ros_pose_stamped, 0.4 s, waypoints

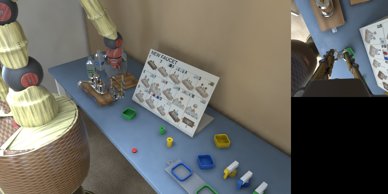R 412 10 129, -1 -1 -100, 95 -30 -1, 37. Base. Camera -101 -818 809, 52 62 -59, 77 -64 0
pose: {position: {x: 0.4120, y: 0.0101, z: 0.1287}, orientation: {x: 0.807, y: 0.591, z: -0.007, w: 0.002}}
gripper: {position: 0.0372}
base: {forward: 0.0000, left: 0.0000, turn_left: 0.000}

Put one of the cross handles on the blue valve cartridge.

pose: {position: {x: 0.4151, y: 0.0861, z: 0.1496}, orientation: {x: 0.651, y: 0.759, z: -0.005, w: -0.002}}
gripper: {position: 0.0279}
